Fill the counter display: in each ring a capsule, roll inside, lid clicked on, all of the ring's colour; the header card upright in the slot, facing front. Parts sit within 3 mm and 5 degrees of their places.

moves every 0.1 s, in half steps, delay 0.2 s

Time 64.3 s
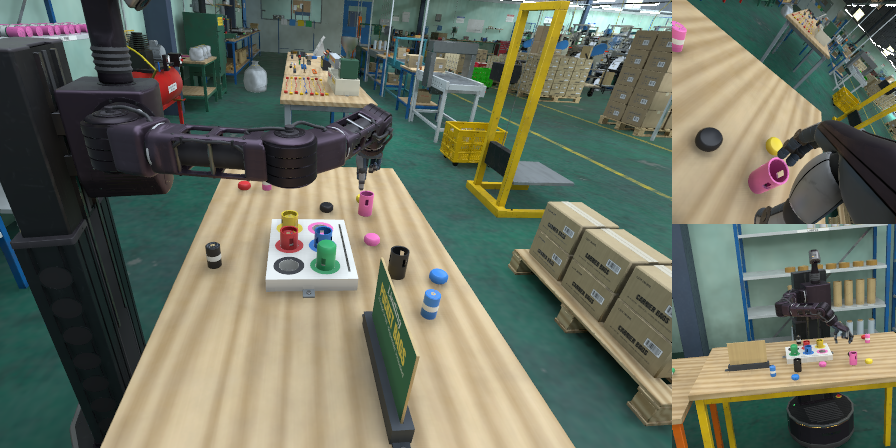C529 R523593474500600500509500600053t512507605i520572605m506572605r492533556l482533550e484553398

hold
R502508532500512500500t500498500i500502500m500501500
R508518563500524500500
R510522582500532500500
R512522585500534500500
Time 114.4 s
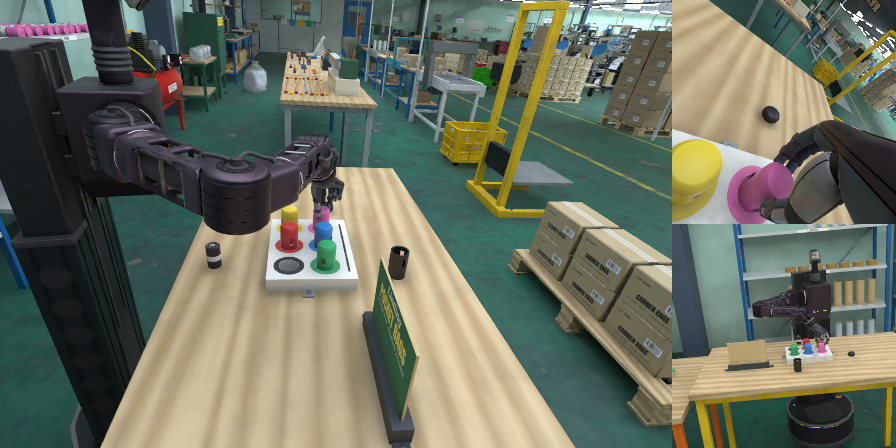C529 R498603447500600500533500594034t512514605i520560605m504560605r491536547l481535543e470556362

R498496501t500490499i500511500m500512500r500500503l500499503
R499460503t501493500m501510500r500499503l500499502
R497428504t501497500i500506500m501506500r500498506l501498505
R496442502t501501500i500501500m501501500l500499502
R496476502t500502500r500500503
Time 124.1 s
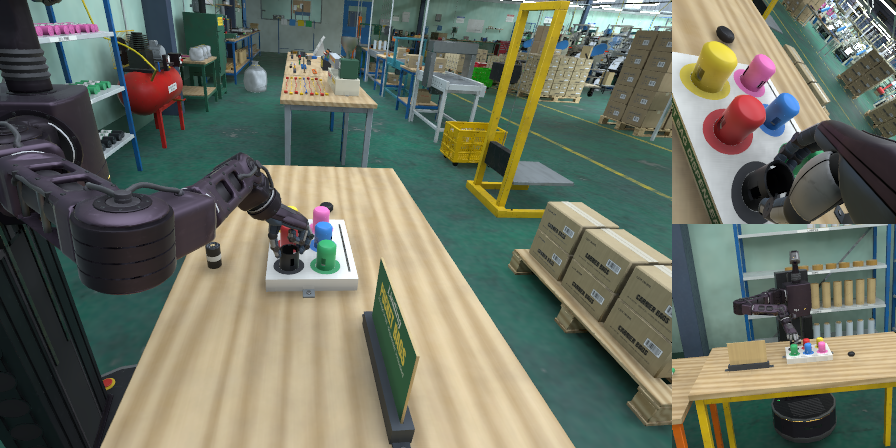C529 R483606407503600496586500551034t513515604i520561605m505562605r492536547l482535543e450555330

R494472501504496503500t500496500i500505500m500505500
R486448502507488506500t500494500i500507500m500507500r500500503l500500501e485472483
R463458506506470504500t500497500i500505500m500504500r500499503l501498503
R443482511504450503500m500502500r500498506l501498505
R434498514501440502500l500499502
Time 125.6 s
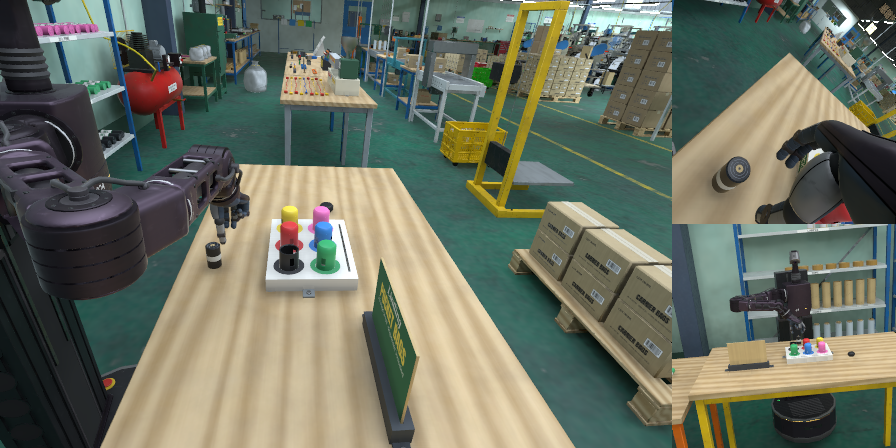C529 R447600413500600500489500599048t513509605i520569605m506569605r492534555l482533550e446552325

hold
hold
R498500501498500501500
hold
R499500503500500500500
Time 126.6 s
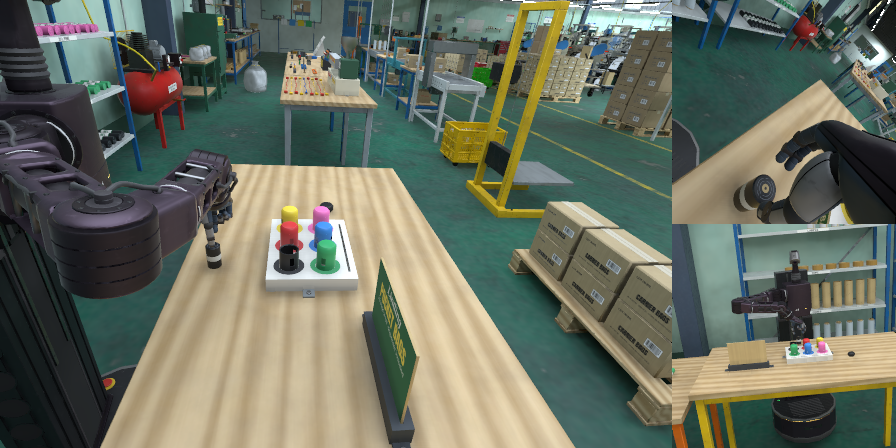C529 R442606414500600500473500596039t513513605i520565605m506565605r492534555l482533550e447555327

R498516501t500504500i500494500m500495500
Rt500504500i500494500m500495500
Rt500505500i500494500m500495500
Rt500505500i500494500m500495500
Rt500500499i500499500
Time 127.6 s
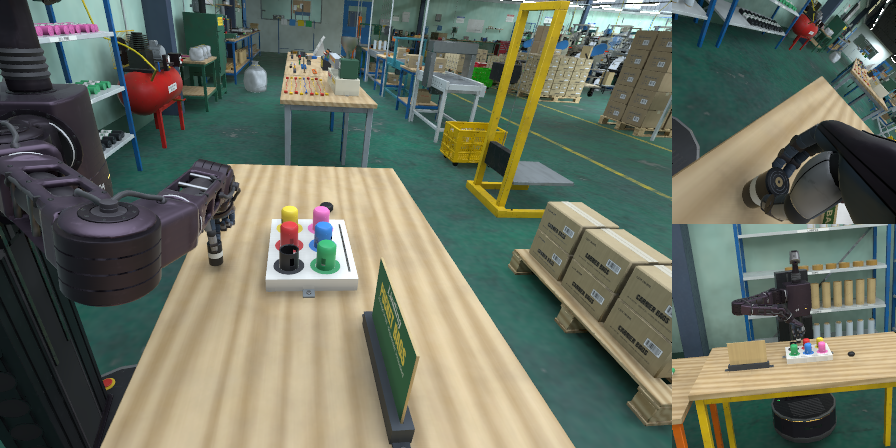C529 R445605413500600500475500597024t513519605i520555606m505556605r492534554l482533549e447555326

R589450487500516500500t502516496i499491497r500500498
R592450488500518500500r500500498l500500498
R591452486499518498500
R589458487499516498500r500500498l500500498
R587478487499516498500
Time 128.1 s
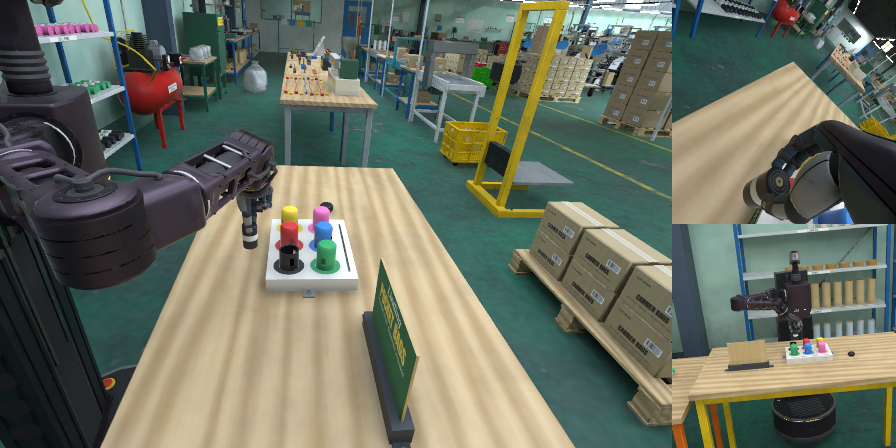C529 R468591409500600500489500599023t512520605i520555605m505555605r492534551l482533546e446549326

R576500488500514500500r500500498l500501498
R548508493500510500500
R515504499499504498500
Rr500501499l500501499
R496500502
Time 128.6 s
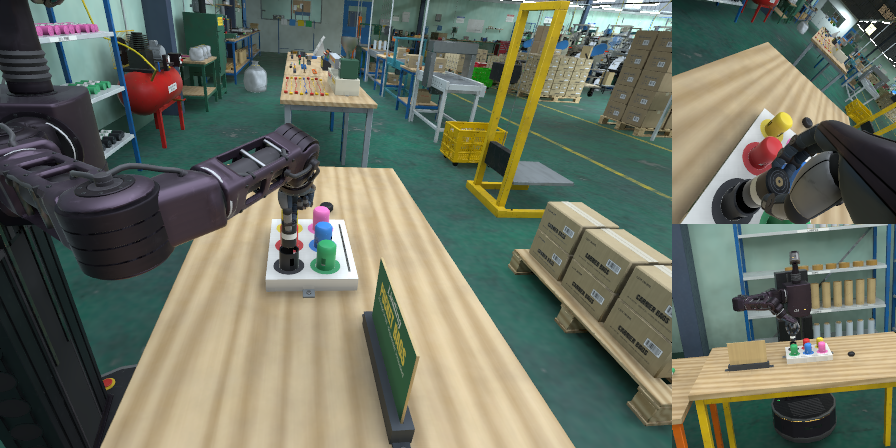C529 R483589407500600500499500600023t512520605i520555605m505555605r492534549l482534544e449550329

hold
R498508501
R496516502r499501499e499502498
R496524502e499502498
R496528502
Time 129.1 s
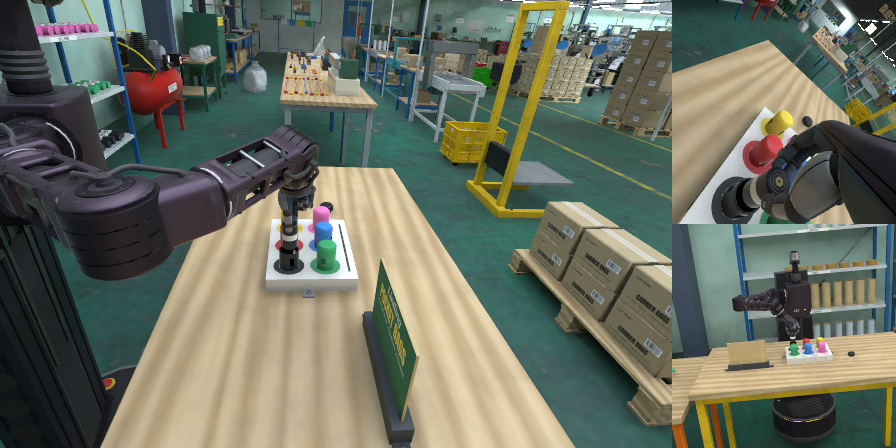C529 R483591407500600500499500600023t512520605i520555605m505555605r492535548l482535543e449550329

R498544501
R498556501
R498540501
hold
hold
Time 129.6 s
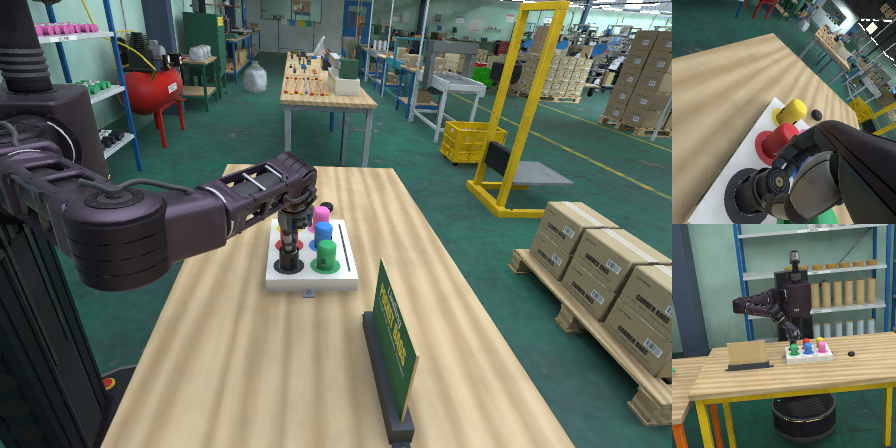C529 R483602407500600500499500600023t512520605i520555605m505555605r491535547l482535543e449554329

hold
R498500501
Rt502513497i499493498m500495498r500501500
Rt501504499i500498499m500498499
R498500501t500499500i500501500m500501500r500499500
Rt500497500i500503500m500503500r500499500
R500496504t500495500i500505500m500505500
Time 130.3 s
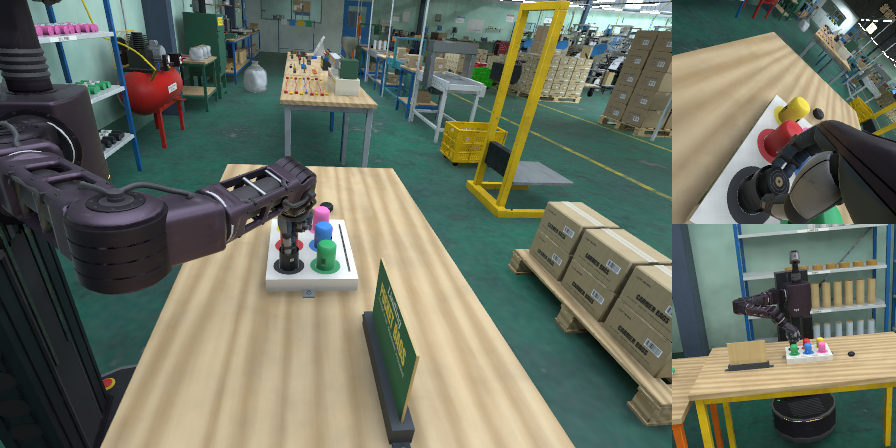C529 R483602407500600500499500600025t513518605i521556605m505556605r491536547l482535543e449554329

R502470519500504500500t500484500i500519500m500519500r500500502l500499501
R506446537500508500500t500487500i499518500m500517500r500499505l500498505
R513454569500514500500t500492500i499512500m500511500l500499504
R519480597500520500500i499503500e542476571
R524496611500524500500i500499500r500500502l501500501e545478585
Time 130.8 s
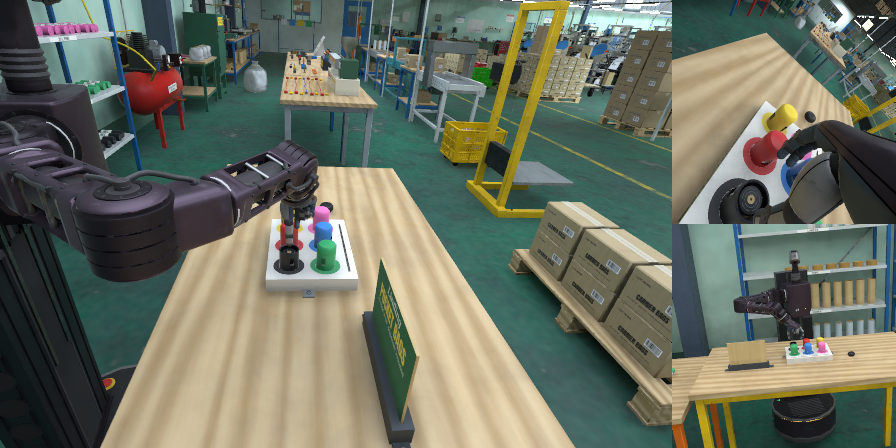C529 R485595414500600500505500600057t513504605i520574605m505574605r491534551l482533547e453551334

R525500612500526500500r500500502l501500501e540482589
R523500613499526498500l500500501e535484596
R523500613501524497500r500500502l500500501e529484603
R523502613501524497500l500500501
R523504613502526499500l500500501
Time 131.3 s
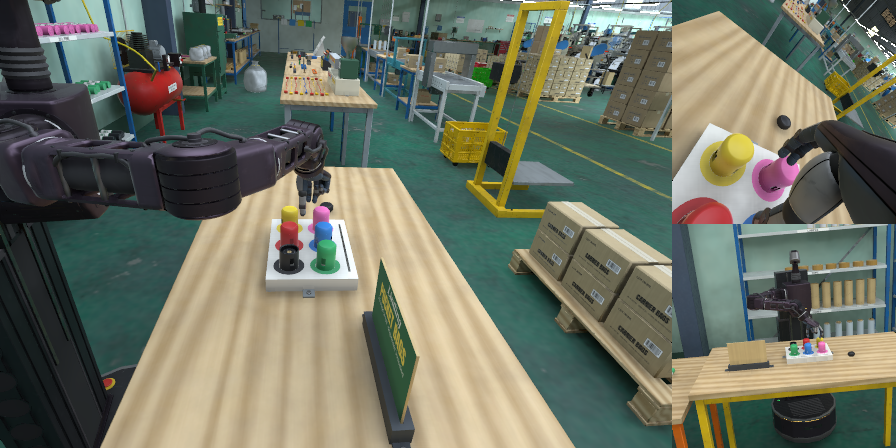C529 R491594443500600499526501597057t513504605i520573605m505574605r492534554l482533548e463546359

R523522609500524500500
R523538604499524498500l501500501
R521550601501522497500
R520554599501522497500e483532614
R520554593501520497500e474536612
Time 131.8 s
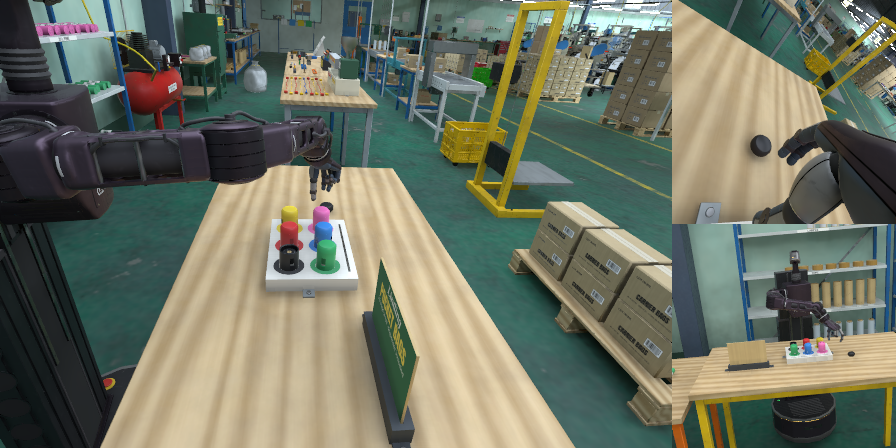C529 R498601471499600499546501589057t513504605i520573605m505574605r492534555l482533550e464549388

R517548583501518497500
R511532550501512497500
R502512519
R500502500
R498500496500500500500
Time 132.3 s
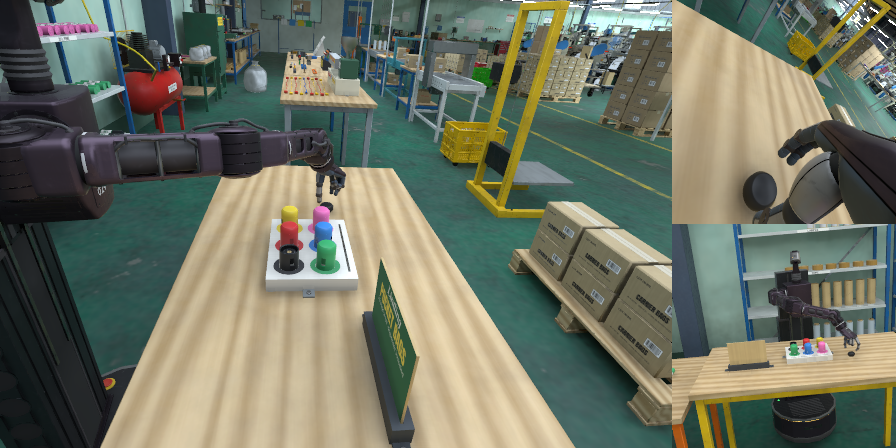C529 R501611487500600500557500582057t513504605i520573605m505574605r492534555l482533550e458556409

hold
R498500501
R498502501t500503500i500495500m500495500
R498518501e497522499
R500532500t500503500m500495500e496538502
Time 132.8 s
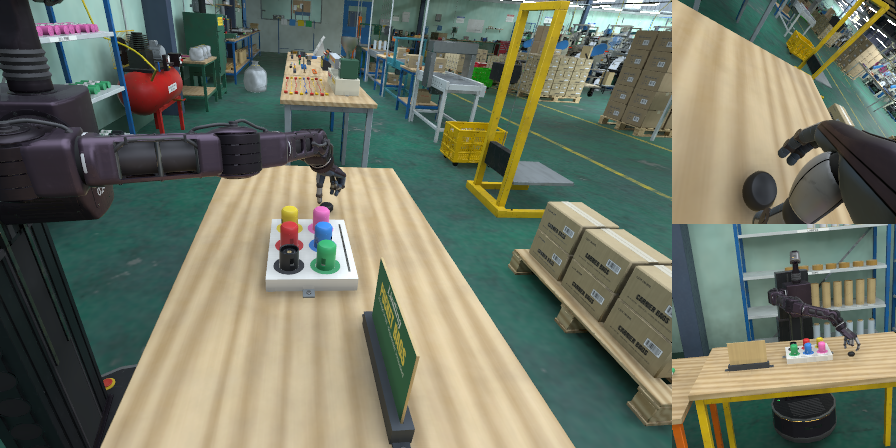C529 R501611487500600500557500582056t513505605i520573605m505573605r492534555l482533550e458557409

R500536500t500503500i500495500m500495500e495536504
R499528503t500503500i500495500m500495500e494526505
R498514501t500503500i500495500m500495500
Rt500504500i500495500m500494500
Rt500504500i500495500m500495500
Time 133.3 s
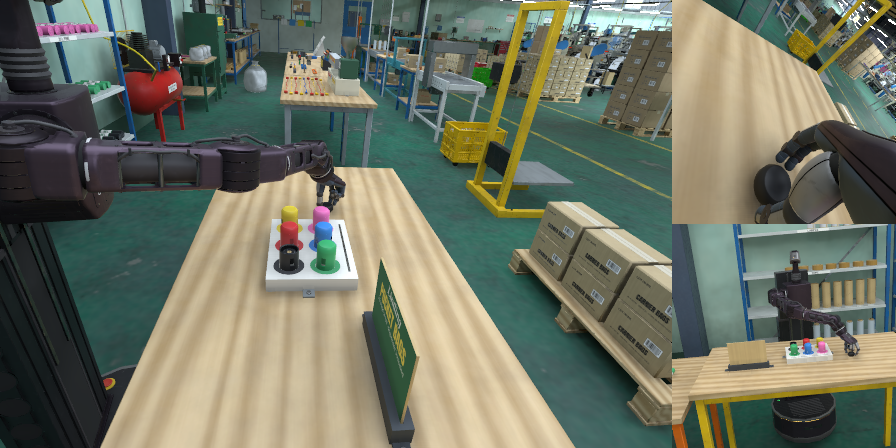C529 R502618487500600500557500582043t513509605i520565605m505565605r492534555l482533550e457564410

Rt500504500i500495500m500494500
Rt500499500i500494500m500494500
Rt500504499i500498499m500498499
Rt500511498i499497499m500497498r500500499l500500499
R497496499t501519497i499496499m500496498r500500497l500500498
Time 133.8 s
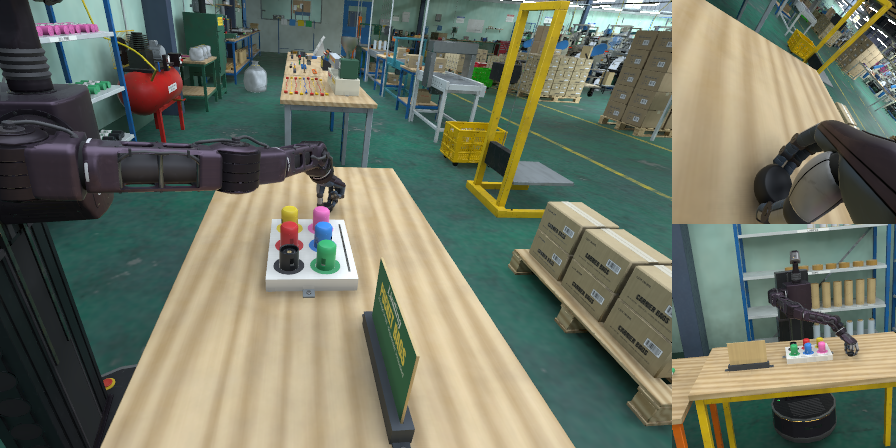C529 R502618487500600500557500582036t513510605i520558606m505558606r492534555l482533550e457564410

R496476491i499494499m500494498
R493452477i499491498m500492497l501500498
R486438451m500491497r500500498l501500498
R481436427r500500498
R479436415t501516497r500500498l500500498
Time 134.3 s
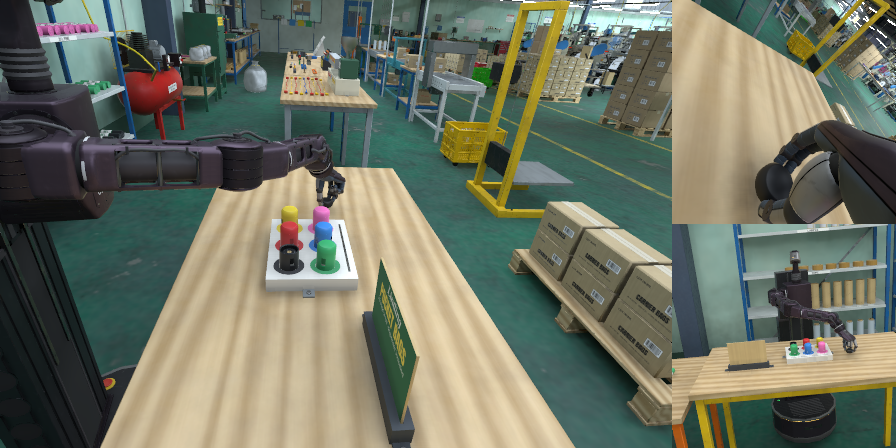C529 R501610482500600500557500582034t513513604i520560605m505560605r492534552l483533547e461558401

R479436413
R478438415r500500498l500500498
R477444414
R476464407
R475486401t502516497r500501498l500501499
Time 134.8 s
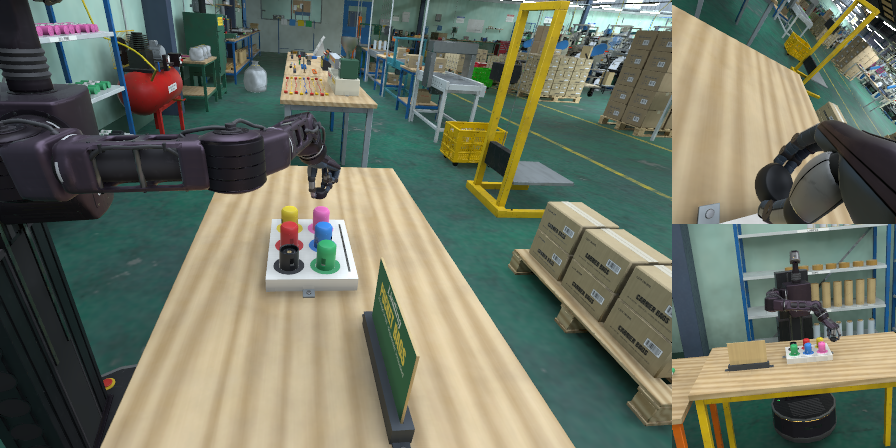C529 R495594459501600500557499582034t513513604i520560605m506559605r492533549l482533544e465548375

R474498397
R474500397
R473500396
R473500396e458502398
R474504397e451504401
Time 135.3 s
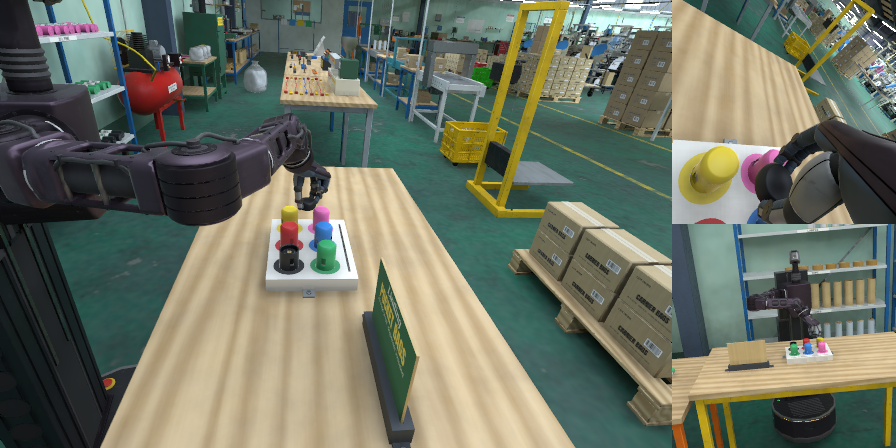C529 R489593433501600500557499582034t513513604i520560605m506559605r492534548l482534543e460548348

R475508401e447504412
R479520413
R483526431
R488520461
hold
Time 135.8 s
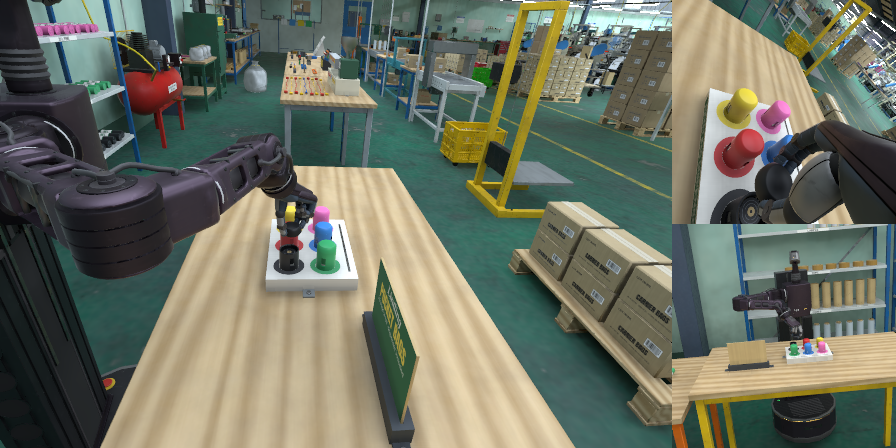C529 R484596408500600500557500582034t513513604i520560605m506559605r492534548l482534543e447551327

hold
hold
hold
hold
hold
R501500502
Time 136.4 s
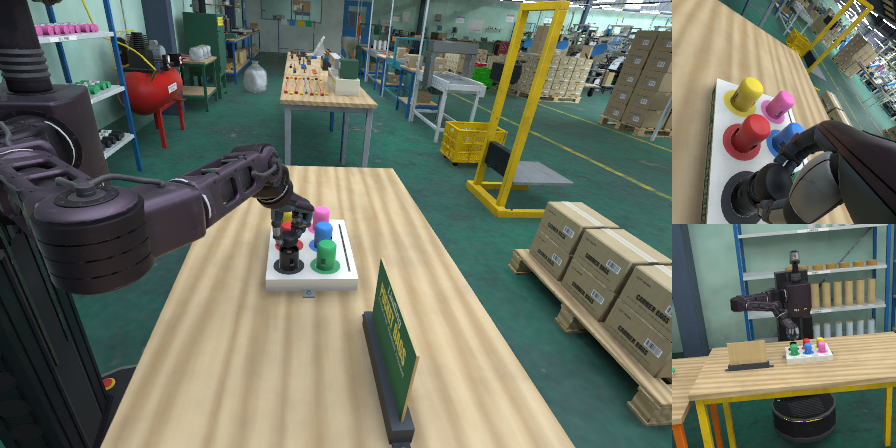C529 R483597407500600500557500582034t513513604i520560605m506559605r492534548l482534543e446551325

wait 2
R498498501
hold
R499504503t501525494i499487497m499488496r500501500l500501500
R500516504t502534489i498483495m499484494
R500522504t503535489i498482495m499483494
R499522503t504535488i498482494r499501499
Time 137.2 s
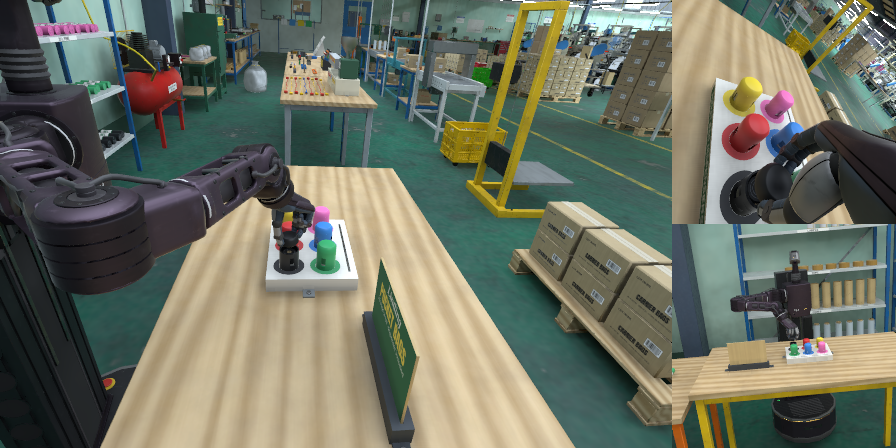C529 R483598407500600500557500582033t513513604i520559605m505559605r492535548l482535543e446552325

R498520501l500500499
R498522501m500483493
R498522501
R498528501
R498530501
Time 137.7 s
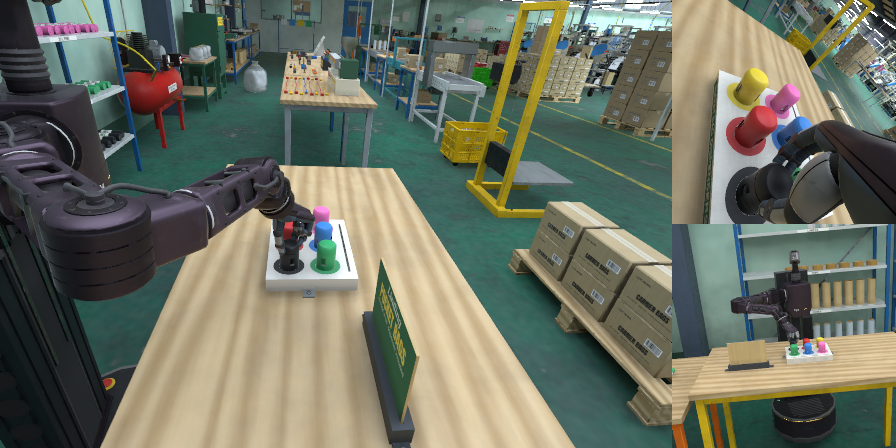C529 R484603407501600500557499582032t512514604i521558605m505558605r491536547l481535543e446554326

hold
R498516501
R498494501
R498486501
R498488501
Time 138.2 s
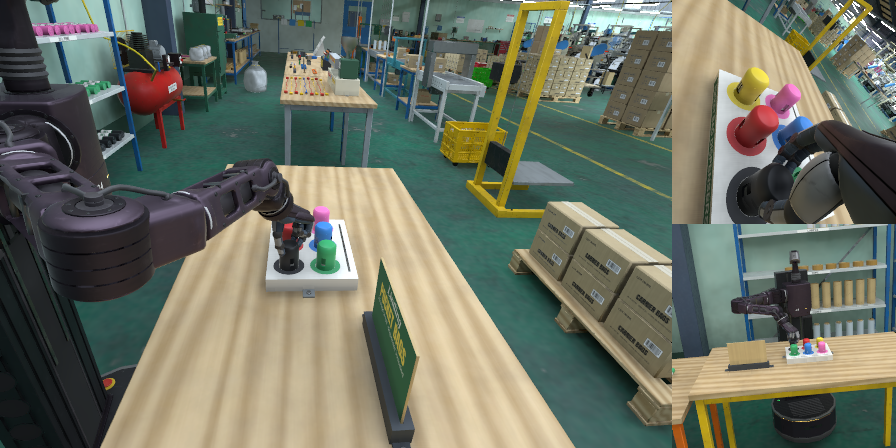C529 R484603407501600500557500582032t512513604i521558605m506558605r491536547l481535542e446554326

hold
hold
hold
hold
R498506501t502519496i498492498m499491497
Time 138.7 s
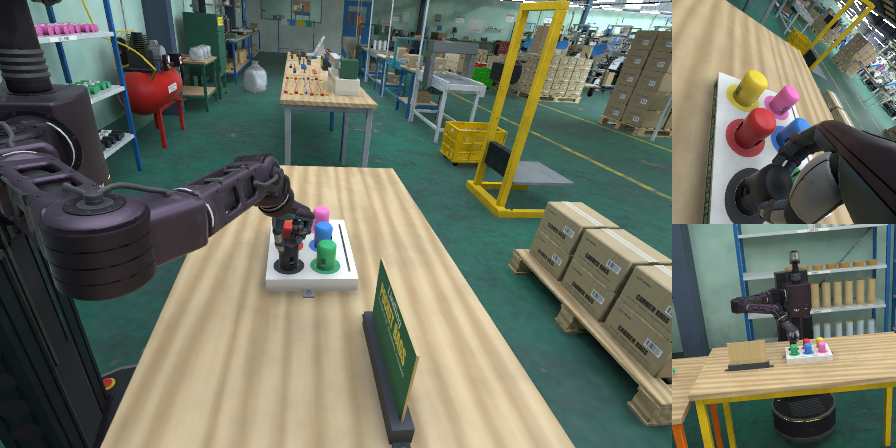C529 R484601407500600500557500582032t512513604i521558605m506558605r491536547l481535542e446553326

R498512501t500501500i500499500m500499500
Rt500498500i500502500m500502500
Rt500496500i500504500m500504500
Rt500492500i500511500m500511500r500500501l500500501
R500496500t501494500i499511500m500512500r501497503l501497503
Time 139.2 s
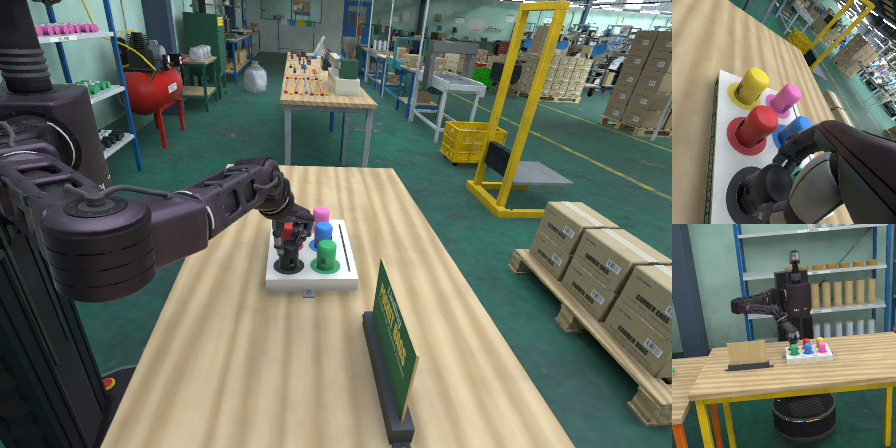C529 R484603407500600500557500582038t512510604i521560605m506560605r491536547l481535542e446554326

R503464496500502500500t501498500i499508500m500508500r500498505l500499504
R510434489500508500500t501502500i499503500r500499503l501499505
R530432466500520500500t500503500r500500502l500500504e483468484
R551448440500532500500r500501503l501499503
R562458426500538500500
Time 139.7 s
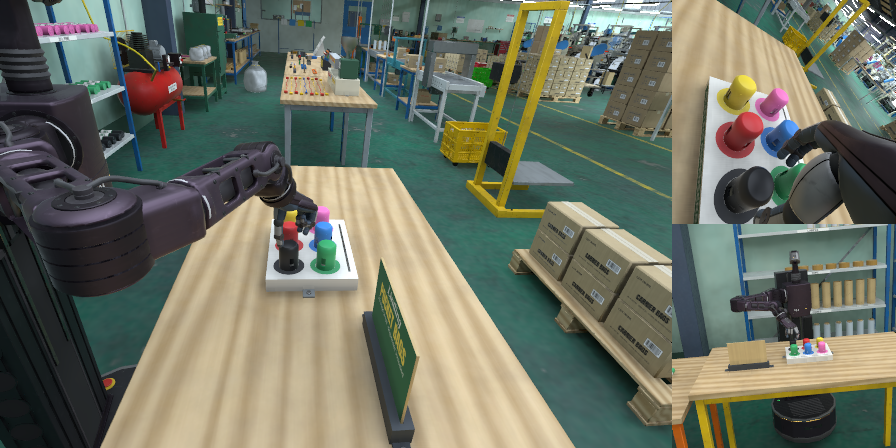C529 R487593403500600500562500578052t513507604i520571605m506571605r491534551l482533548e445550324

R562462426500538500500r500501503
R561460429499538498500r500500502l500500501
R563458428499540498500
R563460428499540498500
R562462426497538499500
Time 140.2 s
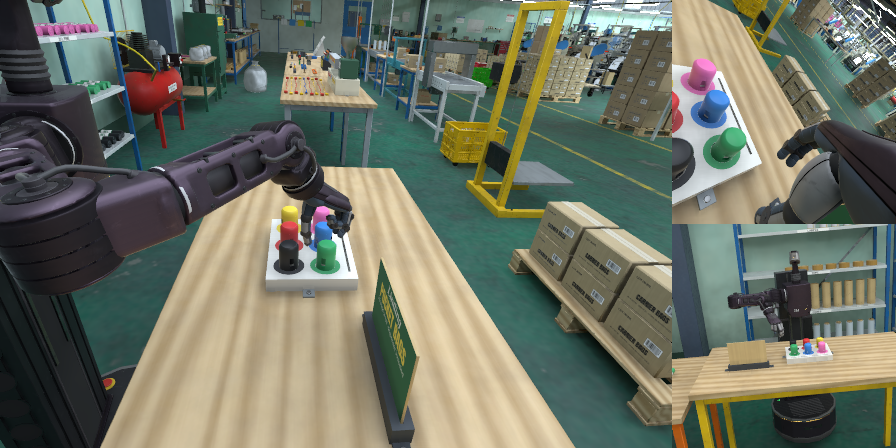C529 R504582384500600501585500552051t513508604i520571605m506571605r492534555l482533550e441547320

R561470429497538499500
R561480429500538500500e506488508
R561492429500538500500e510492511
R557498433497536499500e510494513
R536502459497524499500
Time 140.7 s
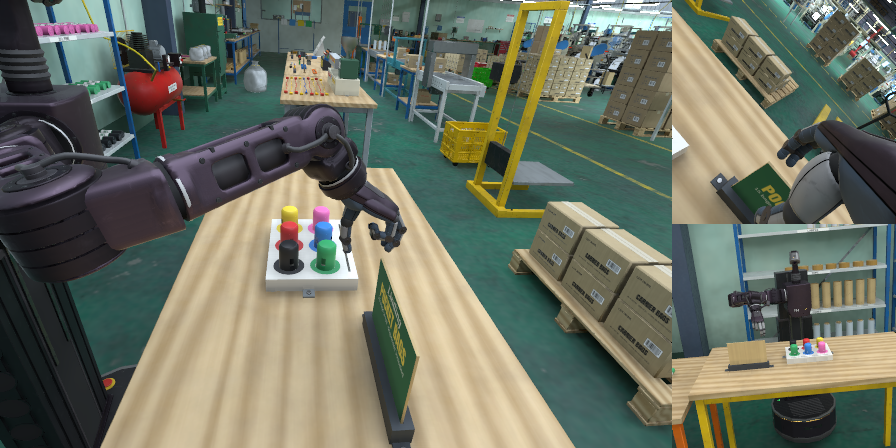C529 R520576364499600501598500520051t513508604i520571605m506571605r492534555l482533550e442545323

hold
R500500500
hold
R498500496t500506500i500495500m500495500
R502510472
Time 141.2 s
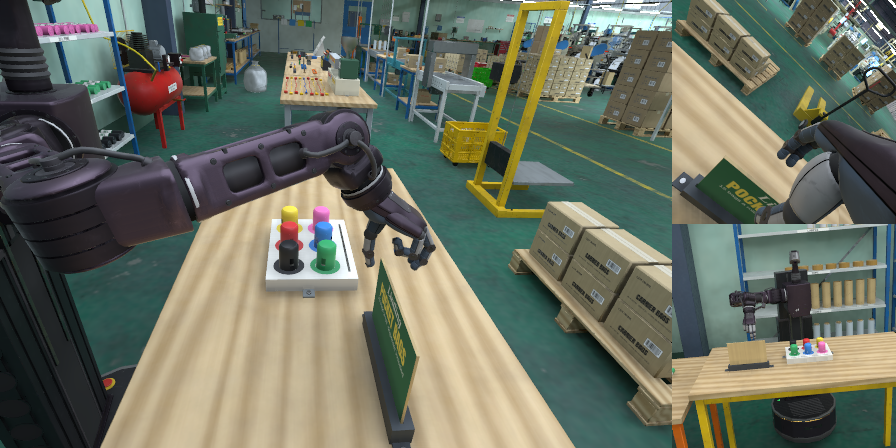C529 R525576358500600500600500509051t513508604i520571605m506571605r492534555l482533550e444544324

R505524449i500495500m500495500
R504538447t500504500i500495500m500495500
R502546462t500504500i500495500m500495500
R500548482t500504500i500495500m500495500
R500542496t500504500i500495500m500495500
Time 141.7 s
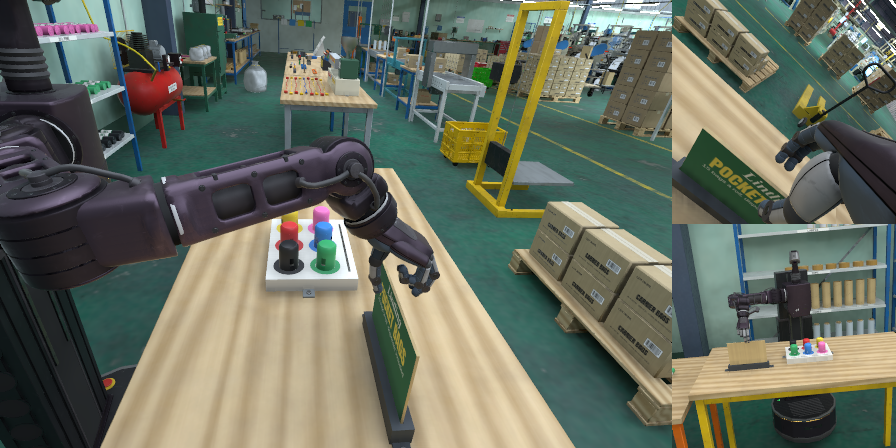C529 R526583348500600500600500510036t513515604i520563605m506563605r492534555l482533550e441548321

R499526503t500504500i500495500m500495500
Rt500504500i500495500m500495500
Rt500504500i500495500m500495500
Rt500504500i500495500m500495500
Rt500504500i500495500m500495500
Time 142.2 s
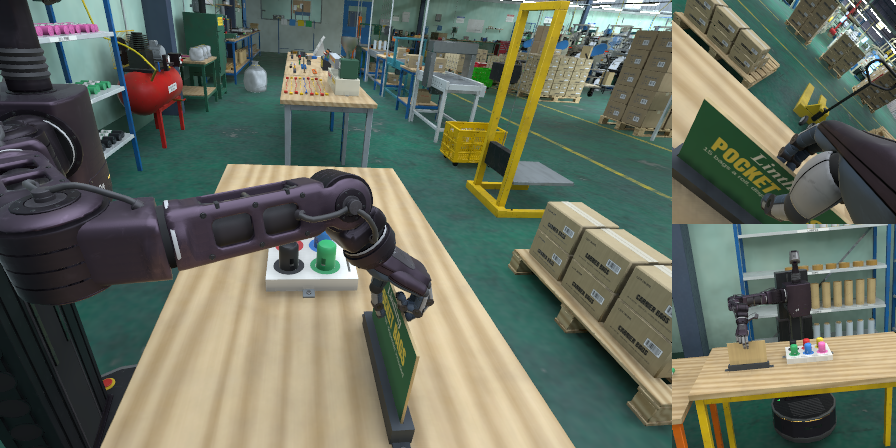C529 R527590347500600500600500510023t513520604i520556605m506556605r492534555l482533550e441550320

Rt500504500i500495500m500495500
Rt500504500i500495500m500495500
Rt500504500i500495500m500495500
Rt500505500i500495500m500495500
Rt500505500i500495500m500495500
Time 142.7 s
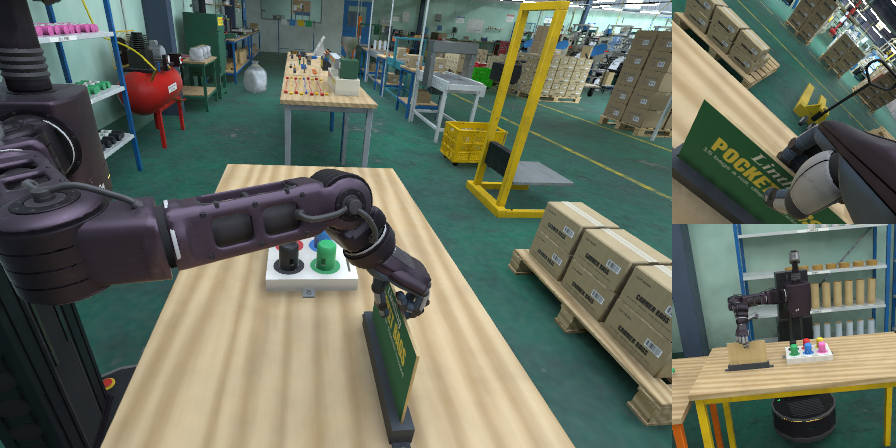C529 R527590347500600500600500510010t513526604i520548605m506548605r492534555l482533550e441550320

Rt500505500i500495500m500495500
Rt500505500
Rt500508497i498496498m499496498
Rt503525488i496488494m498489493r500500498l501500498
Rt506537476i495482489m498482487
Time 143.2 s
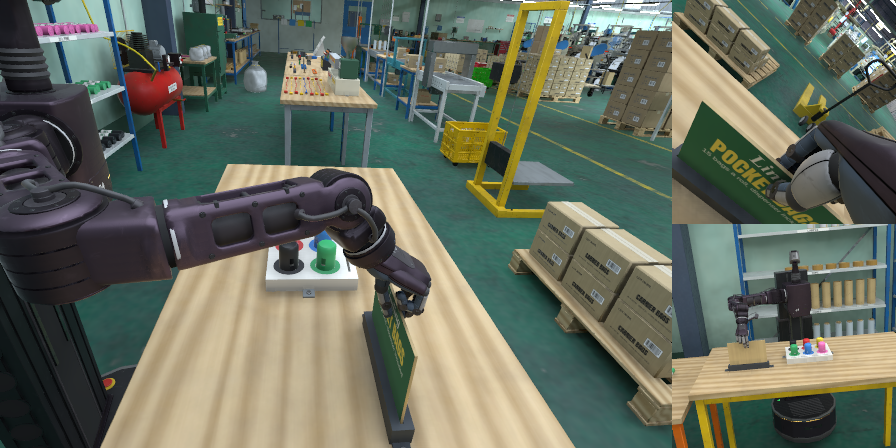C529 R527590347500600500600500510001t513530605i520543606m506544606r492534555l482533550e441550320

R498496501t507539473i495480488m497481486r500500498
R496484502t506539474i495479488m496480486r500500498l501500498
R496468502r500500498
R496450502r500500498l500500498
R498440501r500500498l500500498
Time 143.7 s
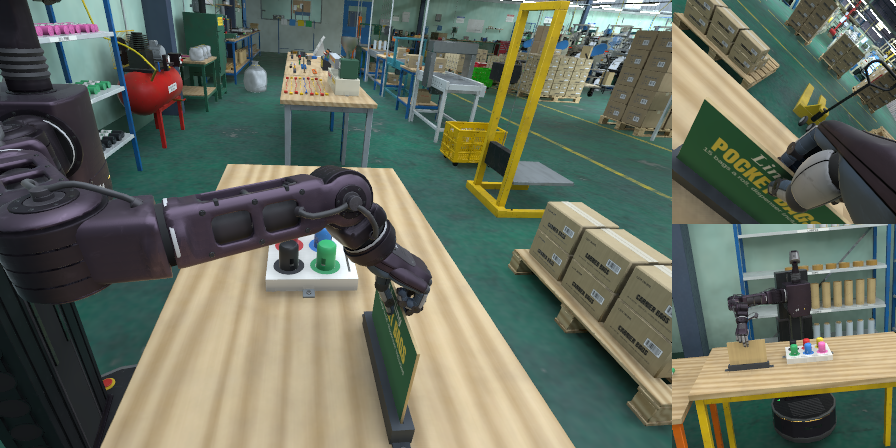C529 R527587347500600500600500510000t513533604i520543605m505543605r492534552l483533547e441549320

R499456503
R497482504r500500498l500500498
hold
hold
R493498528r500501498l500501499
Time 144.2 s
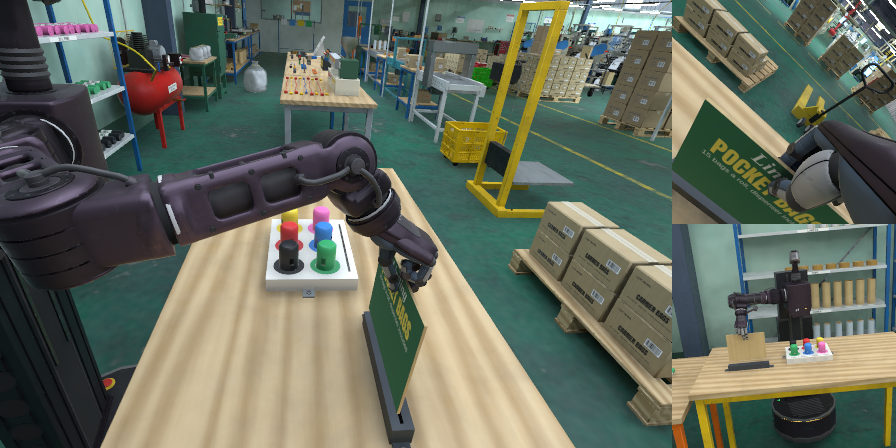C529 R527579347500600500600500510000t513533604i520543605m505543605r492534549l482533545e442547321

R488498559502500499500e509490509
R486498586
R484498601
R484498605
R484498607
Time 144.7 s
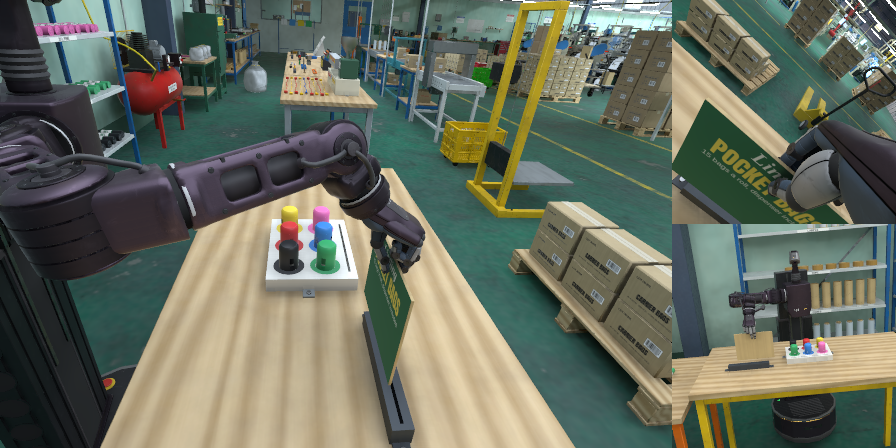C529 R524578363500600500600500509000t513533604i520543605m505543605r492535548l482534544e445545325

R483498608
R480498607e531484547
R472498609498500492500e525478543
R463496613497500484500e521468545
R456496614496500482500e519454553
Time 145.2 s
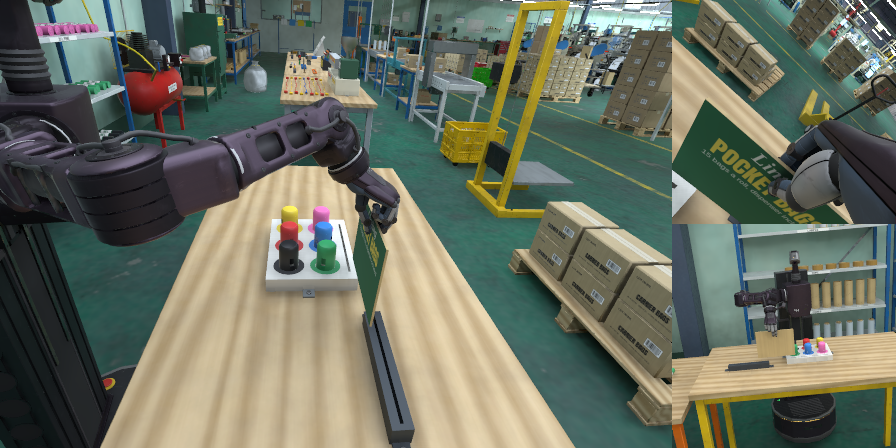C529 R520578391502600500600498509000t513533604i520543605m505543605r492535548l482534544e453541336

R456498612495500480500e518444567
R458500613495500480500e517440583
R458502608497500479500e511438594
R460502594498500481500e507450590
R464502573496500482500e501460581
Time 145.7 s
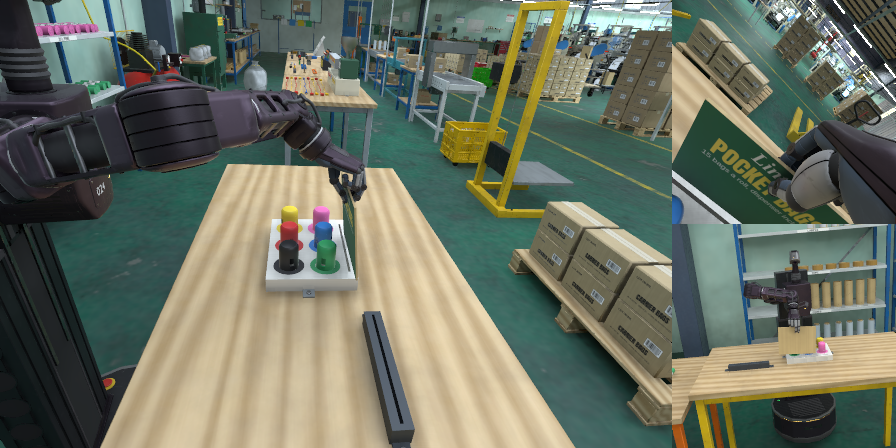C529 R510579420520598496598480510000t513533604i520543605m505543605r492535548l482534544e457527356

R478502542e499476549
R490500516500500496500
hold
hold
R498506501
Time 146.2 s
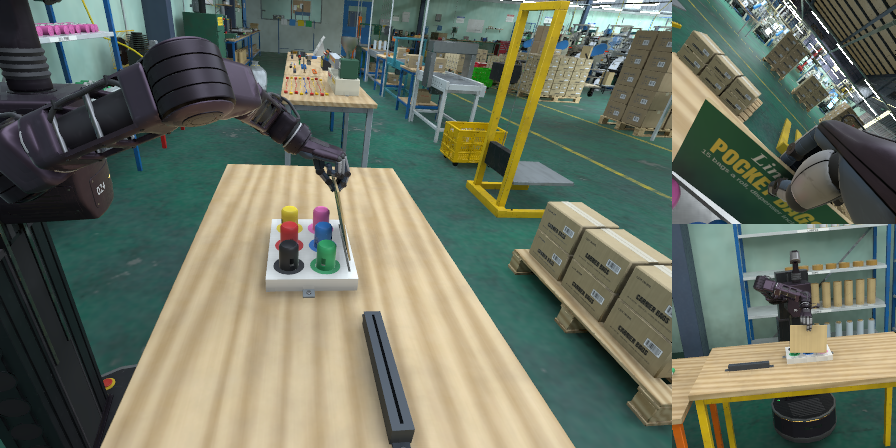C529 R505579430528596494596472510000t513533604i520543605m505543605r492535548l482534544e457522366

R499514503
R499514503
R498510501
hold
R496502500
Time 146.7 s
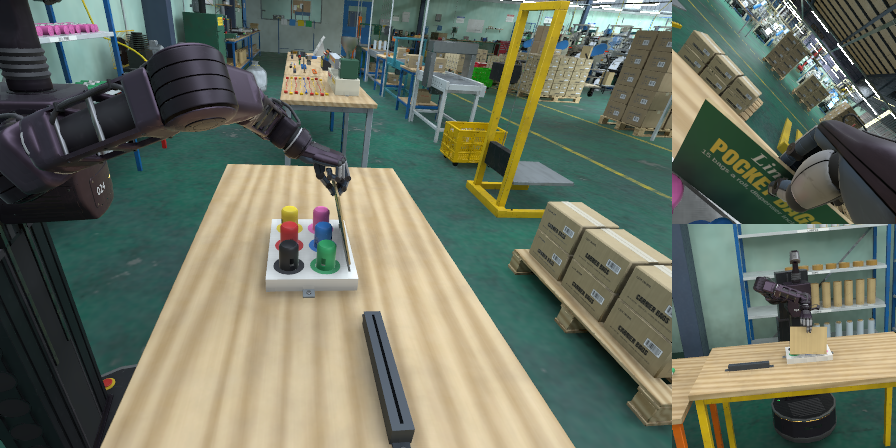C529 R506582430528596494596472510000t513533604i520543605m505543605r492535548l482534544e458523367

R494500501
R494502501
R498500501499500503500
R503500501500500509500
R518500505498502519500
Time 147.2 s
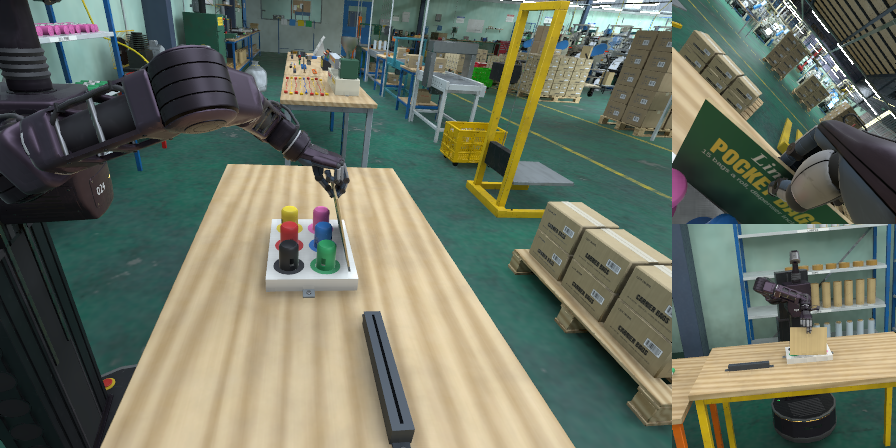C529 R505583430528596494596473510000t513533604i520543605m505543605r492535548l482534544e458524367

R533500509497502526500
R536500511499500525500
R527504509500498520500
R513502505501498511500
hold
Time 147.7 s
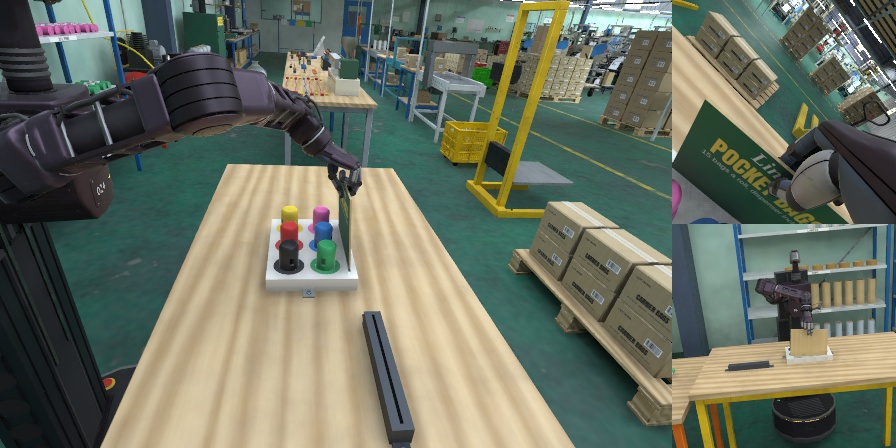C529 R512583431508599493599492510000t513533604i520543605m505543605r492535548l482534544e460526370

R497498504500500500500
hold
hold
R498498501502500499500
R499498498504502500500
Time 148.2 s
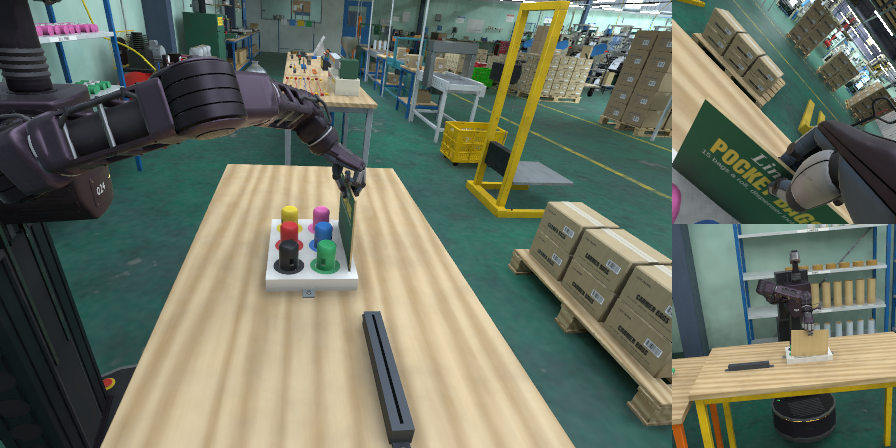C529 R512584432507600493599494510000t513533604i520543605m505543605r492535548l482534544e460527370

R499500498505502502500
R497504499504500500500
R498506501
R497506499502500499500e499498498
R497508499503500501500
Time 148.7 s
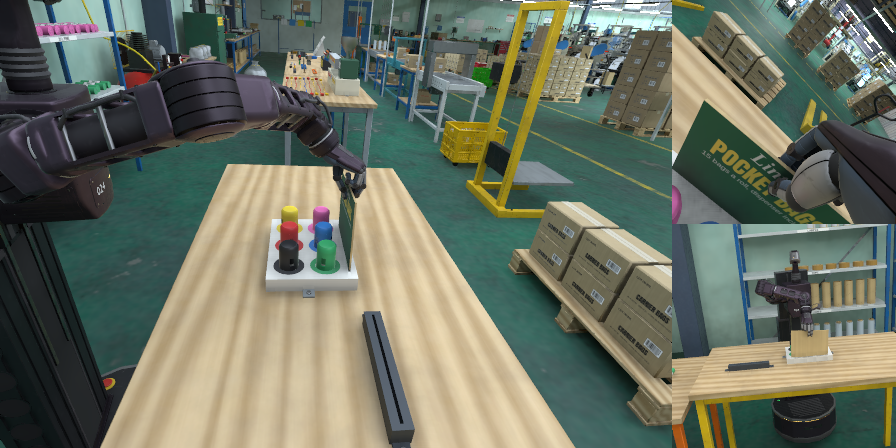C529 R513585431506600497599494510000t513533604i520543605m505543605r492535548l482534544e460528369

R498510496
R499512494503500501500
R497512495504500500500
R497512495504500500500
R497512495
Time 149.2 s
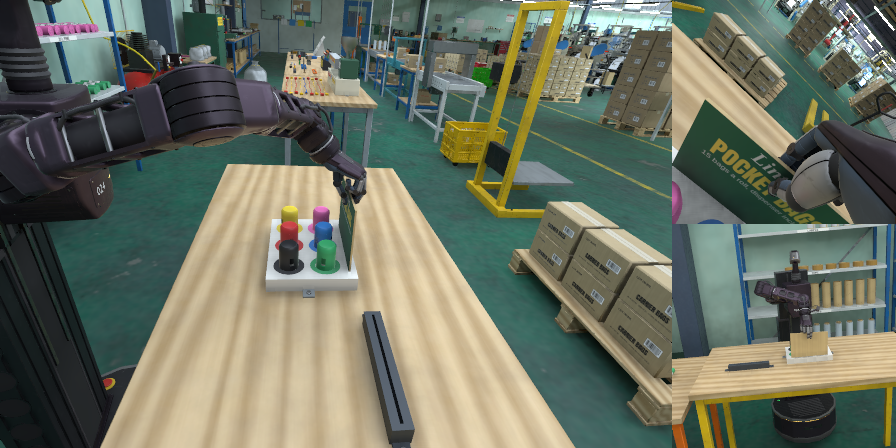C529 R513588430506600499599495510000t513533604i520543605m505543605r492535548l482534544e460529367

R496506497502500499500
R494502501
hold
hold
hold
